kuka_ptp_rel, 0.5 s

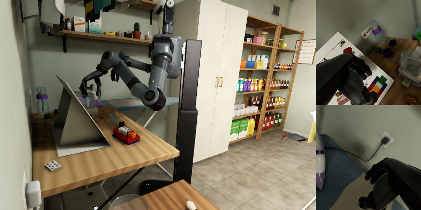R joints 4 62 -17 137 24 -102 87, 471 -330 184, 1 0 -100, 71 -71 0, 43, tips 17 17 123, 26 76 125, 6 76 125, -13 40 66. L joints -2 35 -22 141 5 -97 52, 448 223 160, 1 -3 -100, -96 -27 0, 41, tips 16 -18 123, 26 -75 125, 6 -75 125, -13 -40 66. Torso joints 780. Base. Camera 34 1207 347, 4 -97 -23, -100 -5 5

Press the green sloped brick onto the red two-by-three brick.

R: PTP_REL {A1 0.20, A2 -0.05, A3 -0.14, A4 -0.28, A5 0.04, A6 0.08, A7 -0.07}
R: GRIP(43.0)
L: PTP_REL {A1 9.13, A2 -3.44, A3 -3.71, A4 -7.89, A5 -1.51, A6 -2.82, A7 3.35}
L: GRIP(51.1)
L: SET_thumb({thumb_x -0.1, thumb_y 4.2, thumb_z 0.0})
L: SET_index({index_x -0.4, index_y -4.7, index_z 0.0})
L: SET_middle({middle_x 0.0, middle_y -4.7, middle_z 0.1})
SET_base({forward 0.0, left 0.0, turn_left 0.06})
